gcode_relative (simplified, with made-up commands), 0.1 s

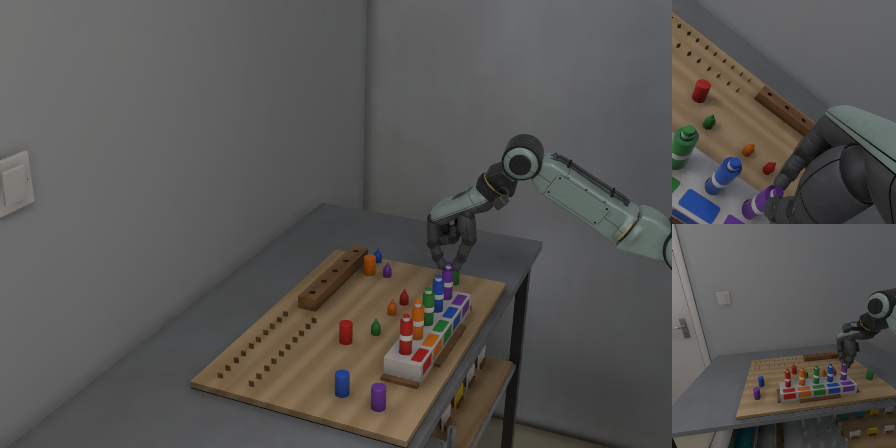R 474 151 135, 0 0 -100, 98 20 0, 2, tips 20 41 149, 22 70 150, 8 54 76, -14 52 68. Base. Camera -293 1582 899, 54 -74 -39, -81 -59 0

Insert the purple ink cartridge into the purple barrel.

G91 G1 X0.0 Y0.0 Z0.0 A0.0 B0.0 C0.0 S2.4
M100 (thumb) 0.2 -1.5 0.2
M100 (index) -0.1 0.9 0.2
